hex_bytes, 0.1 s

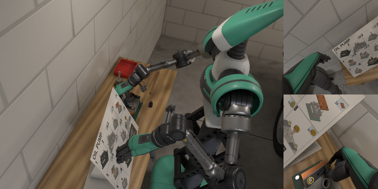R -2 1048 1078, 0 100 0, -96 0 -27, 7, tips 14 30 124, 15 62 125, 7 43 73, -10 40 65, -22 39 59. L 68 790 554, 0 100 0, 100 0 -9, 96, tips 15 12 123, 21 -106 124, 4 -106 125, -13 -107 122, -28 -104 102. Base. Camera 1132, 7 67 74, 99 -11 0

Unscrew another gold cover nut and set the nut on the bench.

7FF8017FA7FD7FF83DEF08037EC8007FF7F27FC800800800800800800800800800800800800800800800000800800800800800800800800800800800800800800800800800800
